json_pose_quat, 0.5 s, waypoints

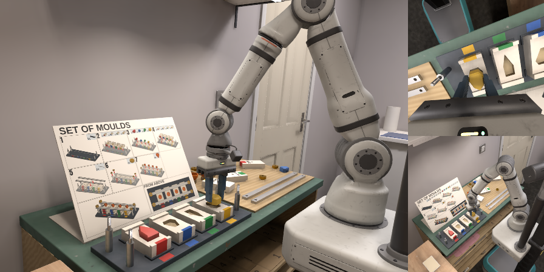R 393 175 948, 0 0 -100, 23 97 0, 33. Base. Camera -123 848 1286, 64 -75 -18, -75 -66 6
{"arm": {"position": [0.393, 0.175, 0.948], "rotation": [0.001, -0.114, -0.994, 0.000], "gripper": 0.033}, "base": [0.000, 0.000, 0.000]}

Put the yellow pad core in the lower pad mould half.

{"arm": {"position": [0.394, 0.175, 0.939], "gripper": 0.029}}
